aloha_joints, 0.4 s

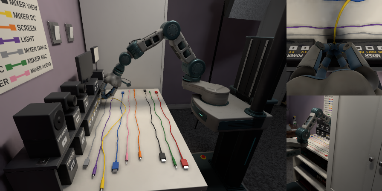R joints 57 -59 32 96 2 21 -43, 701 -123 68, 51 -1 -86, 61 70 36, 0, tips 0 -12 158, 11 0 159, 0 8 157, -8 0 157. Torso joints 543. Base. Camera 553 721 430, -10 -91 -40, -99 10 1
[0.990, -1.038, 0.553, 1.675, 0.034, 0.373, -0.746, 0.00, 0.000, -0.012, 0.158, 0.011, 0.000, 0.159, 0.000, 0.008, 0.157, -0.008, 0.000, 0.157, 0.543, 0.000, 0.000, 0.000]

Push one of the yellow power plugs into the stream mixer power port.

[0.977, -1.021, 0.572, 1.646, 0.033, 0.371, -0.749, 0.00, 0.000, 0.025, 0.128, -0.038, 0.000, 0.108, 0.000, -0.039, 0.109, 0.039, 0.000, 0.109, 0.543, 0.000, 0.000, 0.000]
